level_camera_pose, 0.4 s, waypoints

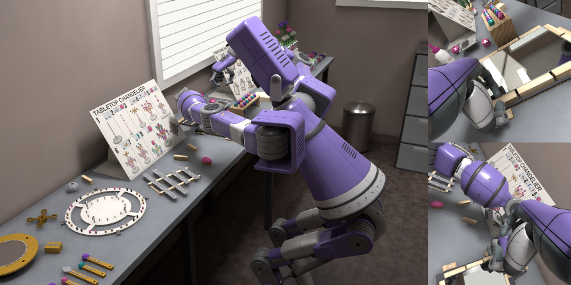R 19 584 1710, 0 100 0, -95 0 -32, 10, tips 18 29 106, 18 65 108, 7 44 74, -10 41 66. L -68 808 1763, 10 99 -2, -43 2 -90, 2, tips 18 -34 107, 19 -57 108, 7 -44 65, -10 -42 57. Base. Camera 827, -1 45 89, 100 3 0
R505646678500600500405500468010t500500500i500500500m500500500r500500500 L483702691510599498457502410002t500500500i500500500m500500500r500500500 B500500500

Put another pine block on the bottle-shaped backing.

R505646678500600500405500468011 L483702691510599498457502410004t500502500i500498500r500501501
